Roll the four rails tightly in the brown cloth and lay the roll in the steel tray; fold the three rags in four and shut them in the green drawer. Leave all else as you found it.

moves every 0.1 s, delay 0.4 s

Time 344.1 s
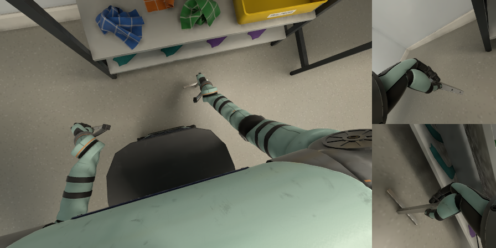C598 R548710302522597511466497594017t512525604i517554605m503554605e569608238 L416666237500600500589500454003t513468605i518455604m504450605e429594157 E485562

Rt500497500
Rt500497500i500503500m500502500
Rt500497500m500502500
Rt500497500i500503500m500503500
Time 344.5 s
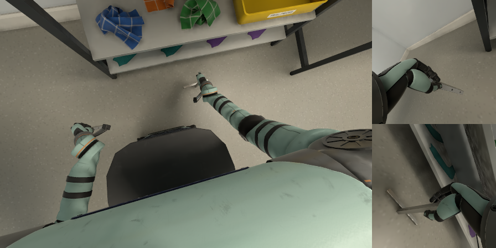C598 R548710302522597511466497594023t513521604i517557605m503558605e569608238 L416666237499600500589500454003t513468605i518455604m504450605e429594157 E485562

hold
hold
Rt500499500
Lm500508496
hold
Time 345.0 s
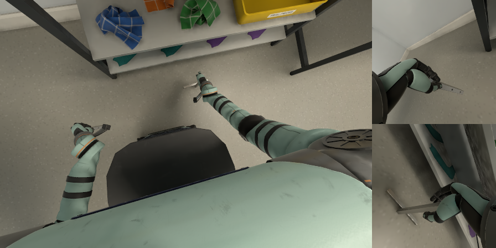C598 R548710302522597511466497594032t513517604i517562605m503562605e569608238 L416666237500600500589500454003t513468605i518455604m504450605e429594157 E485562

hold
R500493500t500498500i500502500m500502500
R501488500t500497500i500503500m500503500
R501487499t500497500i500503500m500503500
